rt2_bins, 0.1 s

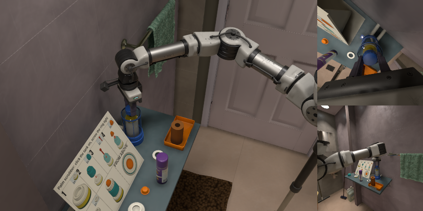R 868 48 178, 1 0 -100, 72 -69 0, 38. Camera 514 788 1037, 22 -66 -72, -95 -31 0

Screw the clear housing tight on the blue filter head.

0 128 128 128 128 128 128 138
